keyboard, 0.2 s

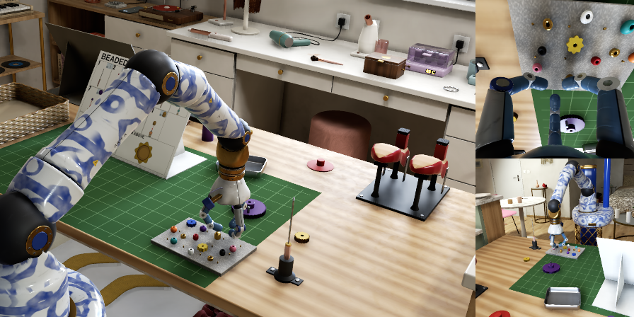R 29 773 1269, 1 100 1, -46 -1 89, 25, tips 0 -20 132, 18 10 132, -17 10 132. Camera 815, 3 42 91, 100 -7 0

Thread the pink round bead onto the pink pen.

> d1 s2 q1 x1 thumb 0 1 0
